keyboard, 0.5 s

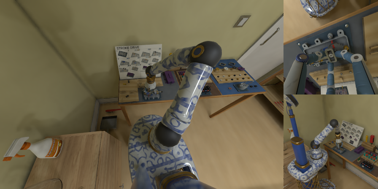R 75 690 473, 6 100 4, -70 1 71, 29, tips 0 -23 146, 18 11 146, -21 12 146. Base. Head -14 57. Camera 728, 0 84 54, 100 0 0

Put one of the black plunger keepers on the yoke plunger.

> a38 r27 s4 e5 thumb 0 -1 1 middle 3 -2 1
